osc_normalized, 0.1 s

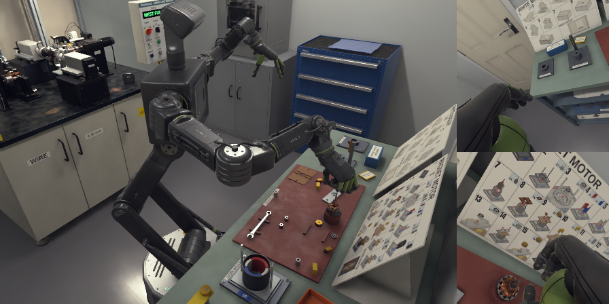R 588 -255 132, 0 0 -100, 85 -52 1, 13, tips 18 27 107, 17 67 108, 6 43 74, -10 40 66, -21 39 60. L 333 303 306, 0 0 -100, -100 0 0, 96, tips 15 12 123, 21 -106 124, 4 -106 125, -13 -107 122, -28 -104 102. Base. Camera 376 -1083 775, -13 84 -53, 99 15 -1

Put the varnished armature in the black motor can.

[-0.004, 0.000, -0.074, 0.000, 0.000, 0.000, 0.73, 0.000, 0.000, 0.000, 0.000, 0.000, 0.000, 0.000, 0.000, 0.000, 0.000, 0.000, 0.000, 0.000, 0.000, 0.000, 0.000, 0.000, 0.000, 0.000, 0.000, 0.000, -1.00, 0.000, 0.000, 0.000, 0.000, 0.000, 0.000, 0.000, 0.000, 0.000, 0.000, 0.000, 0.000, 0.000, 0.000, 0.000, 0.000, 0.000, 0.000]
